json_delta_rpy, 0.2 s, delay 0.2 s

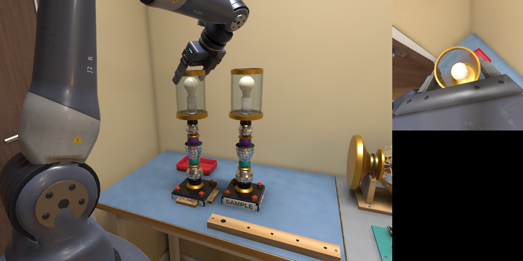R 530 18 396, 25 66 -71, 94 -34 1, 90. Base. Camera -122 -348 458, 84 45 -29, 46 -89 -4

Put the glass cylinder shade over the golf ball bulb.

{"arm": {"position": {"x": -1.7, "y": -5.4, "z": 5.6}, "grip": 0.92}}
